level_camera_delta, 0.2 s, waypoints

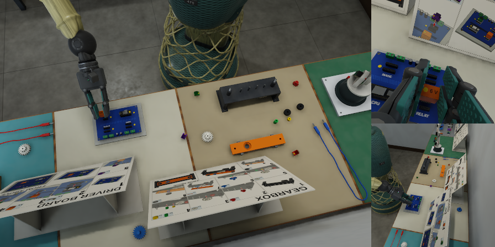R -288 841 357, 18 59 -79, -98 0 -22, 23. Base. Camera 924, 1 94 35, 100 -1 0

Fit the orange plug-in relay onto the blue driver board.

R498508502500500500477 B500500500
